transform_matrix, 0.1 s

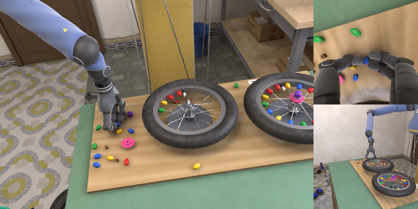R 567 -389 20, 1 1 -100, -90 43 0, 12, tips 0 -17 158, 15 17 160, -15 17 160. Camera 1359 -313 789, -74 9 -67, 22 97 -11
matrix: -0.429 -0.903 0.005 0.567 -0.903 0.429 0.006 -0.389 -0.008 -0.002 -1.000 0.020; gripper: 0.012; thumb: 0.000 -0.017 0.158; index: 0.015 0.017 0.160; middle: -0.015 0.017 0.160

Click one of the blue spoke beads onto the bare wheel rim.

gripper: 0.005; thumb: 0.000 -0.014 0.158; index: 0.015 0.012 0.160; middle: -0.015 0.012 0.160
